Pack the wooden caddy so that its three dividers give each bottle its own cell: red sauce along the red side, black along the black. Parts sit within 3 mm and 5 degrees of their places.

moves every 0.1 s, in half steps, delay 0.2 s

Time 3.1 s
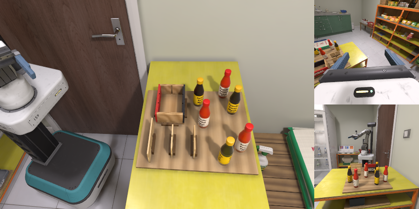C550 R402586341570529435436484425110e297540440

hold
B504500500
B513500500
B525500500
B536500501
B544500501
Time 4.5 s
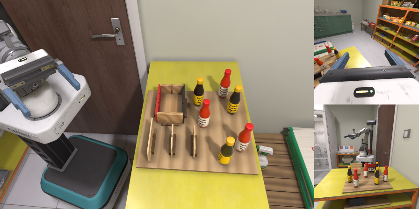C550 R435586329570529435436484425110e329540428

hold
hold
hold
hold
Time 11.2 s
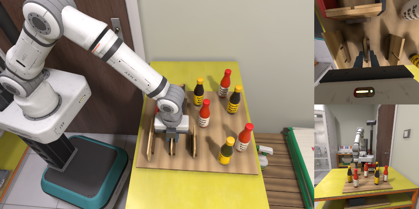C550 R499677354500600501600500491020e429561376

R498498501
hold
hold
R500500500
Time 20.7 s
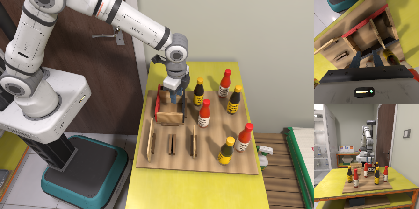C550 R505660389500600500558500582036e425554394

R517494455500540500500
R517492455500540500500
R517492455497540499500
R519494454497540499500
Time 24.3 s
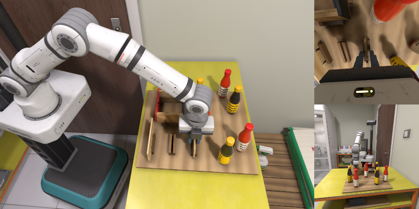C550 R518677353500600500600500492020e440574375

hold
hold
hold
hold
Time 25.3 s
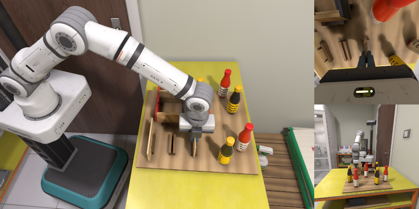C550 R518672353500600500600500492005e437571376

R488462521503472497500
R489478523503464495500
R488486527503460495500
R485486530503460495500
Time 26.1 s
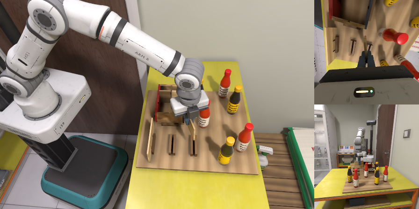C550 R513658364505600504594494535005e428559381

R482490533503460495500
R482492535503460495500
R482492535504462494500
R480490534505462496500
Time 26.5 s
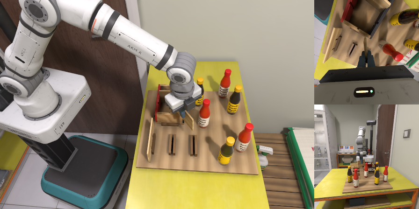C550 R509657370507599508582490557005e424555384

R480490534503462497500
R482490535503462495500
R482492535503462495500
R482490533503460495500
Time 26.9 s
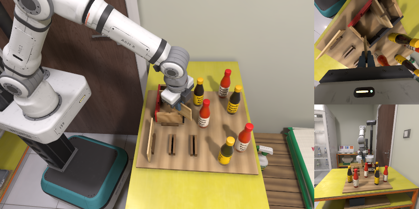C550 R505655377507599512563486576005e421552386

R480490534504460494500
R480490534505462496500
R482490533503462497500
R482492535503462495500
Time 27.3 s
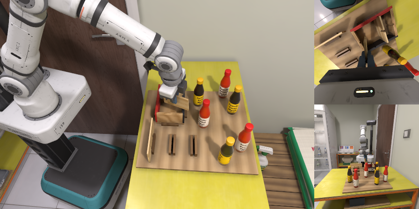C550 R502653384507598516539482590005e417549388

R482496533503464495500
R485508524503472497500
R490524516501482497500
R496530508502492499500
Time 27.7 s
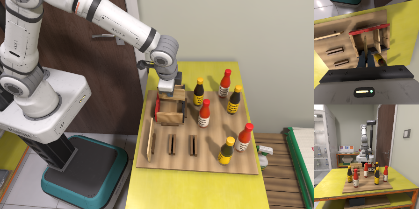C550 R498652391506598520514480597005e415547390

R499524503
hold
R500504500
hold
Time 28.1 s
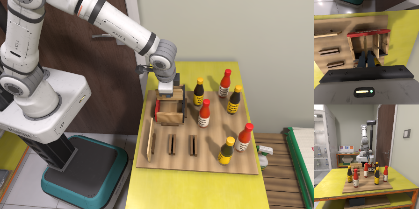C550 R497657393505598521508479597005e417549390

hold
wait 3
R501508497
R503516497499500498500
R504518499
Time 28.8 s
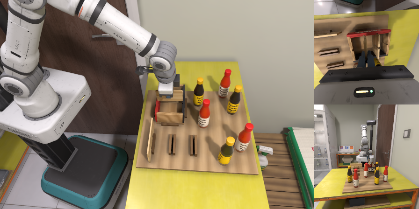C550 R497657393505598521508479597005e417549390

R500514500
R496508501
R494502500
R496502499499500504500
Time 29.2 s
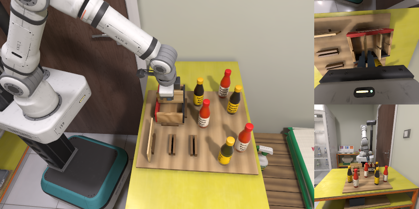C550 R497661392506598521508479597005e418550390

R500504500501500508500
R503504497
R503504495497500503500
R500506500484500501500
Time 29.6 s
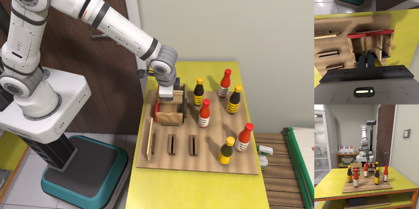C550 R497661392502598521509479597005e420551390

R502506508472500503500
R502504506477500501500
hold
hold
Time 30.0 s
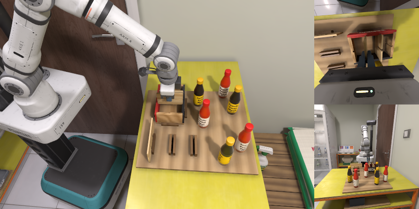C550 R497662393501600509509491599005e421551394

R501510502492500501500
R501522504486500502500
R501538504488500502500
R501544502
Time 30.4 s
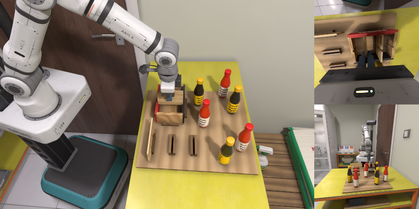C550 R497663393501600504509496600005e422552395

R498544501497500499500
R498538501
R500526500
R500516500
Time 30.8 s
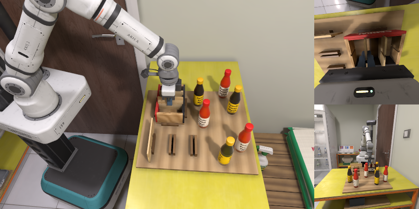C550 R498672394500600500509500600005e426555396

hold
R500502500
hold
hold
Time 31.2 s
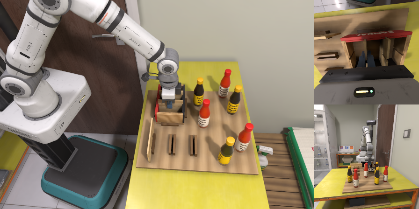C550 R498675394500600500509500600005e427556396

R500502500500500500513
hold
hold
hold
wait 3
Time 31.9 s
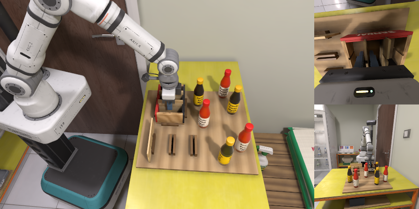C550 R498675394500600500509500600018e427556396

hold
R500478500
R499456498500498500518
R496438493500494500500
R491438484500486500500
R488452477500474500500
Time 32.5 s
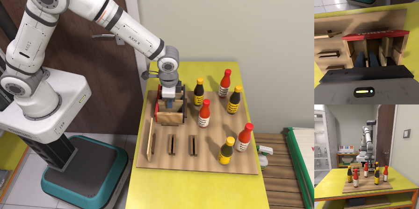C550 R497668393500600500507500600024e423553395

R486472469501464502500
R482484466501460502500
R484488463500460500500
R482488464500460500500
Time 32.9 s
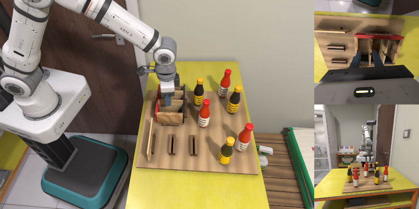C550 R495661388500600500488500599036e418549393

R481488462500460500500
R481488462500460500500
R481488462500460500500
R482488464498460501500
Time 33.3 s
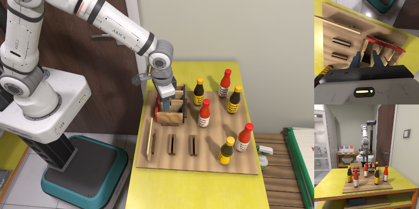C550 R491658380500600501457500590036e415547390

R482488464498460501500
R482488464500460500500
R481488462500460500500
R484488463500460500500
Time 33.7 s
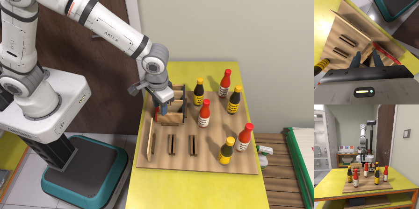C550 R488656373500600500436500577036e411545387

R482486464500458500500
R482486464500458500500
R481488462500460500500
R482490464500460500500
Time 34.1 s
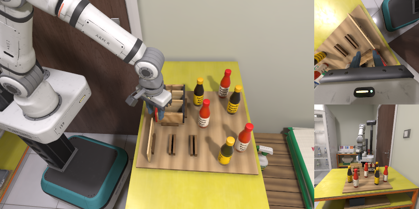C550 R484654365500600500416500555036e408544385

R482488464500460500500
R482488464498460501500
R484490463498462501500
R486502471500468500500
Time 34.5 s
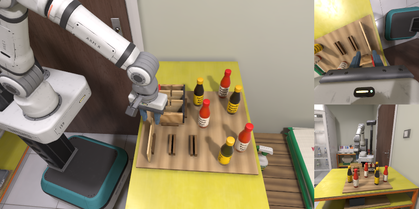C550 R481651358500600500404500529036e405543382

R489512478500478500500
R494520489501488502500
R499520496
R502514499
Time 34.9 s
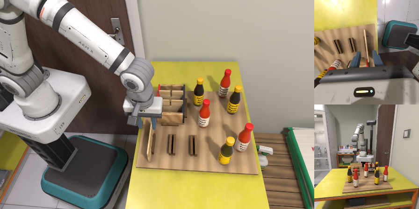C550 R478652352500600500400500509036e405543380

hold
hold
hold
hold
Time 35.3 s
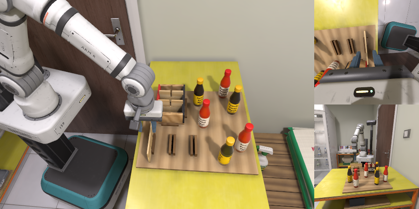C550 R478655352500600500400500509036e406544380

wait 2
R499516504499500498484
R501534508
R502556512
R504568513
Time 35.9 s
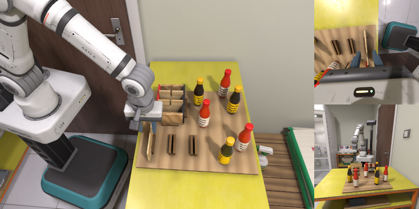C550 R478658353500600500400500509026e407544380

R503570510
R502562506
R501550502
R501536502
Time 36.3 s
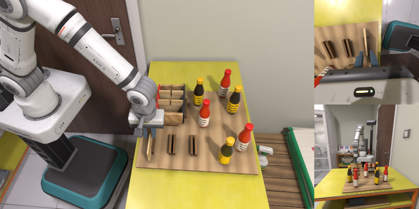C550 R479671355500600500400500509020e415549378

R501522502
R498512501
R500506500
hold
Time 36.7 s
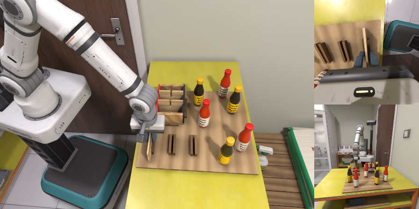C550 R479677355500600500400500509020e418551377

hold
R500498500500500500480
hold
hold
hold
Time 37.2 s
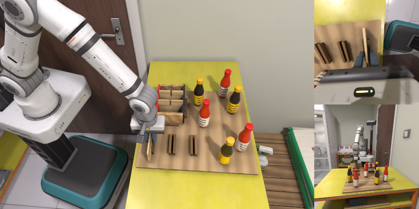C550 R479677355500600500400500509015e418552377

hold
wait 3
R500482500
R500462500
R501438502
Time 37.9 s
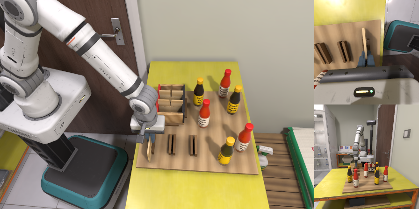C550 R479677355500600500400500509004e417551377

R502426508
R509416527499502498500
R517418547501502496500
R526430567499500492500
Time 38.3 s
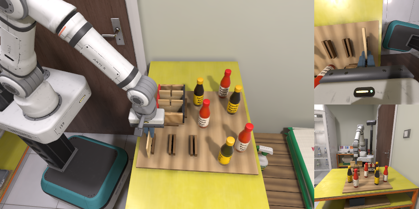C550 R479664356501600500400501509004e410546381

R533448582501500489500
R536460591500500487500
R538468595502500487500
R538468595501500485500
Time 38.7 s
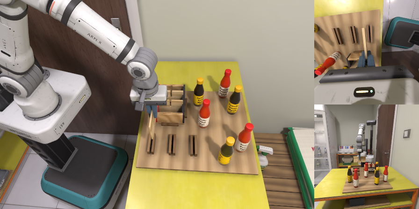C550 R485651370507600500401507509004e404541389

R538472595502500487500
R537482593500500487500
R534498586500500487500
R523524556
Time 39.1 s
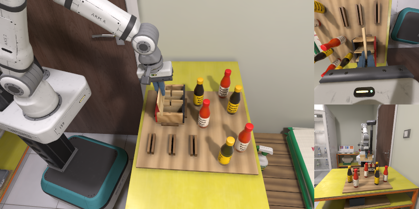C550 R492645390516599500402516509004e403540396

R508542525
R501542504
R500526500
R500510500
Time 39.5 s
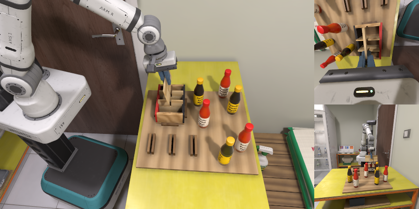C550 R496651400521598500403520509004e407542399

hold
hold
hold
hold
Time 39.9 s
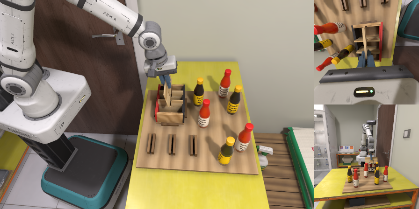C550 R496653400521598500403521509004e408543399

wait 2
R503502495502498499500
R506504492
R504508494
R501510497
R498516501
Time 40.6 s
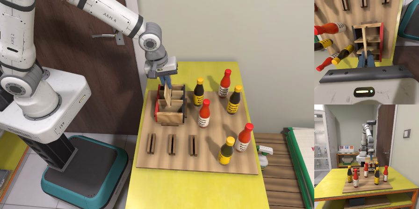C550 R497653399521598501403521509004e409543398

R500520500
R500516500
hold
hold
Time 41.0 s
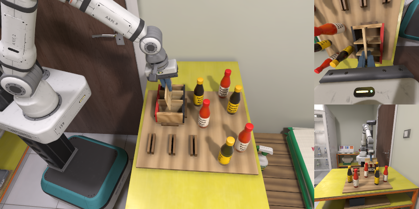C550 R497657399521598501403521509004e410544398

hold
R501508502
R501514504
R501518502
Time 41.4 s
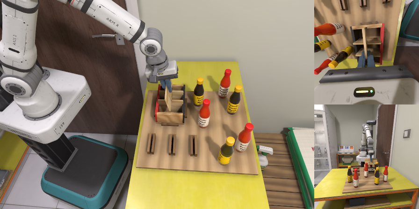C550 R497657399521598501403521509004e411544398

R500514500
R499508496
R498502494
R499504496498500501500
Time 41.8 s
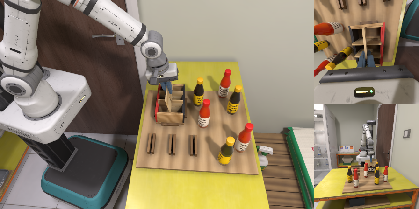C550 R497661399521598501403521509004e412545398

R499504498496500499500
R496506499
R494506500499500503500
R500508500501502516500
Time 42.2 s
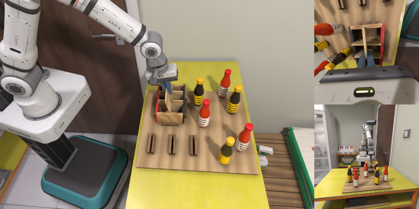C550 R497661399522598499403522508004e412545399

R508508499502502531500
R510506499502500525500
hold
hold
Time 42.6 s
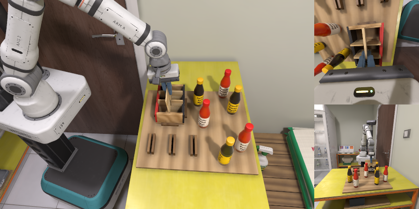C550 R498662400508600499401508509004e418549398

hold
R504510499501500508500
R504522499500500513500
R504538499500500513500
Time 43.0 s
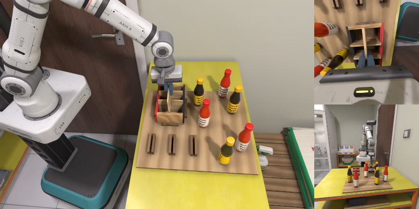C550 R498662399507600500401507509004e419550398

R501546497
R499544498
R499538498
R499528498
